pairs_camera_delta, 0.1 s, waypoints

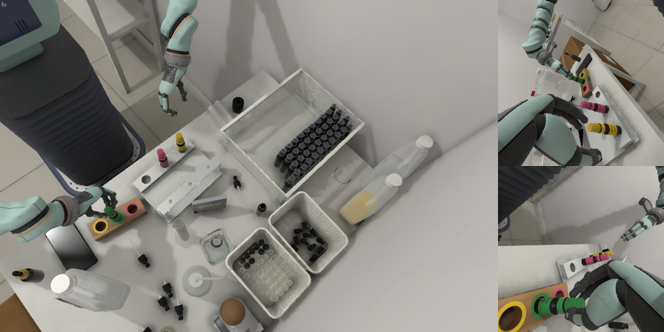R -359 109 814, 21 51 84, 43 -82 39, 12, tips 11 24 104, 20 47 105, 5 50 105. L -193 -167 876, 17 53 83, 50 -77 39, 38, tips 12 -14 104, 20 -65 105, 6 -65 105. Base. Camera 928, 9 -38 -92

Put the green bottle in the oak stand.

R: position x=+0 y=+0 z=+0 grip=+1 thumb thumb_x=+0 thumb_y=-1 thumb_z=+0 index index_x=+0 index_y=+1 index_z=+0 middle middle_x=+0 middle_y=+1 middle_z=+0 | L: position x=+0 y=+0 z=+0 rotation rx=+0.6 ry=-0.3 rz=+0.4 grip=+1 thumb thumb_x=-1 thumb_y=+1 thumb_z=+2 index index_x=+0 index_y=+0 index_z=+0 middle middle_x=+0 middle_y=+0 middle_z=+0 | base forward=+0 left=+0 turn_left=+0.0
